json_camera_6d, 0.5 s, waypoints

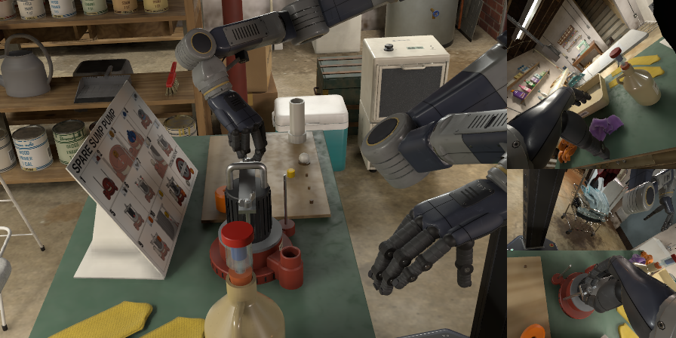R -11 -29 1194, 5 86 52, 73 32 -61, 18, tips 13 30 124, 23 61 125, 7 64 126, -10 41 66, -21 39 60. L 203 129 698, -20 90 38, 96 10 26, 96, tips 15 12 123, 21 -106 124, 4 -106 125, -13 -107 122, -28 -104 102. Base. Camera 789, -5 -86 -51
{"right": {"position": [-0.011, -0.029, 1.194], "rotation": [0.685, -0.407, 0.605, 0.727, 0.321, -0.607], "gripper": 0.018, "thumb": [0.013, 0.030, 0.124], "index": [0.023, 0.061, 0.125], "middle": [0.007, 0.064, 0.126], "ring": [-0.010, 0.041, 0.066], "little": [-0.021, 0.039, 0.060]}, "left": {"position": [0.203, 0.129, 0.698], "rotation": [-0.197, -0.419, 0.886, 0.960, 0.099, 0.260], "gripper": 0.096, "thumb": [0.015, 0.012, 0.123], "index": [0.021, -0.106, 0.124], "middle": [0.004, -0.106, 0.125], "ring": [-0.013, -0.107, 0.122], "little": [-0.028, -0.104, 0.102]}, "base": [0.000, 0.000, 0.000]}

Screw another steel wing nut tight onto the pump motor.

{"right": {"position": [-0.011, -0.029, 1.193], "rotation": [0.943, -0.210, 0.257, 0.328, 0.468, -0.821], "gripper": 0.002, "thumb": [0.017, 0.033, 0.124], "index": [0.023, 0.062, 0.125], "middle": [0.006, 0.059, 0.124], "ring": [-0.010, 0.040, 0.066], "little": [-0.022, 0.039, 0.060]}, "left": {"position": [0.203, 0.129, 0.698], "rotation": [-0.197, -0.418, 0.887, 0.960, 0.099, 0.260], "gripper": 0.096, "thumb": [0.015, 0.012, 0.123], "index": [0.021, -0.106, 0.124], "middle": [0.004, -0.106, 0.125], "ring": [-0.013, -0.107, 0.122], "little": [-0.028, -0.104, 0.102]}, "base": [0.000, 0.000, 0.000]}
